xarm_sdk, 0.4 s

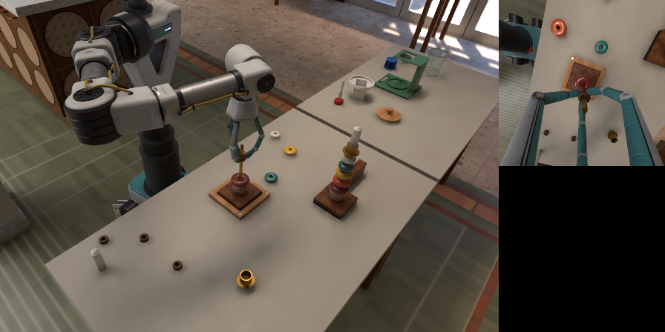R 491 -123 176, 0 0 -100, 94 -35 0, 19, tips 0 -10 199, 14 9 199, -17 11 199. Base. Camera 912 -789 864, -37 63 -68, 84 54 5
arm.set_servo_cartesian([490.6, -122.6, 176.5, -179.9, 0.1, 69.5])
arm.set_gripper_position(91)
arm.move_thumb(0.0, -9.9, 199.0)
arm.move_index(14.4, 9.5, 198.7)
arm.move_middle(-17.1, 10.6, 199.1)
base.move(0.0, 0.0, 0.0)

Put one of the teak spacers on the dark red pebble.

arm.set_servo_cartesian([490.7, -122.2, 102.4, -180.0, 0.0, 69.5])
arm.set_gripper_position(19)
arm.move_thumb(0.0, -1.5, 196.1)
arm.move_index(1.0, 3.6, 194.7)
arm.move_middle(-1.5, 2.7, 193.7)
